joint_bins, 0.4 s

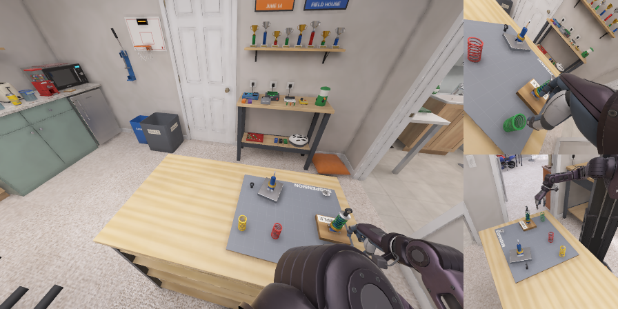R joints -66 3 78 123 71 -57 -10, 7 -488 148, 2 1 -100, 71 -70 1, 30, tips 12 10 104, 13 69 105, 5 36 62, -8 34 56, -18 33 50. Torso joints 814. Base. Head -42 38. Camera 111 -60 673, 59 -52 -62, -67 -74 0

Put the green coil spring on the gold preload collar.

131 118 121 123 126 136 113 93 128 128 128 128 128 128 128 128 128 128 128 128 128 128 128 128 128 128 128 128 128
